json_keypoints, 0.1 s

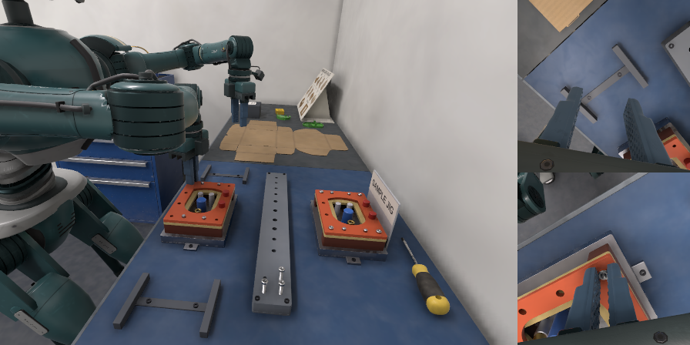R 313 73 872, 0 0 -100, 28 96 0, 9. L 407 284 976, 0 0 -100, 60 -80 0, 42. Base. Camera 519 -551 1202, -5 90 -43, 100 7 4
{"right": {"points": [312.9, 73.3, 991.8, 308.5, 59.2, 871.8, 316.7, 87.5, 871.8]}, "left": {"points": [407.5, 284.2, 1096.5, 425.7, 259.5, 976.4, 388.7, 309.0, 976.5]}, "base": [0.0, 0.0, 0.000]}

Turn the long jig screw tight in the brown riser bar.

{"right": {"points": [312.3, 72.5, 991.8, 305.7, 51.2, 871.8, 318.2, 93.9, 871.8]}, "left": {"points": [407.4, 284.0, 1096.4, 425.5, 259.4, 976.4, 388.6, 308.8, 976.5]}, "base": [0.1, -0.1, 0.000]}
